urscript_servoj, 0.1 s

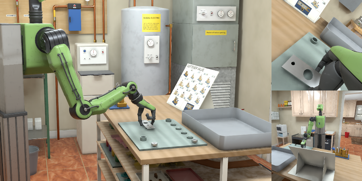R joints 11 12 101 -77 19, 540 -252 845, -1 0 -100, 95 -30 0, 27, tips 15 16 124, 15 73 126, 6 44 74, -10 40 66. Torso joints 743. Base. Camera -670 -1905 1401, 56 81 -18, 82 -57 0
servoj([0.1901, 0.2045, 1.7555, -1.3353, 0.3314])
rq_move(184)
set_thumb([0.015, 0.016, 0.124])
set_index([0.015, 0.073, 0.126])
set_middle([0.006, 0.044, 0.074])
set_ring([-0.010, 0.040, 0.066])
set_torso([0.743])
set_base([0.000, 0.000, 0.0000])

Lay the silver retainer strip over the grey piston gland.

servoj([0.1905, 0.2046, 1.7544, -1.3356, 0.3312])
rq_move(229)
set_thumb([0.016, 0.033, 0.122])
set_index([0.017, 0.061, 0.123])
set_middle([0.006, 0.044, 0.071])
set_ring([-0.010, 0.040, 0.063])
set_base([0.000, 0.000, -0.0002])
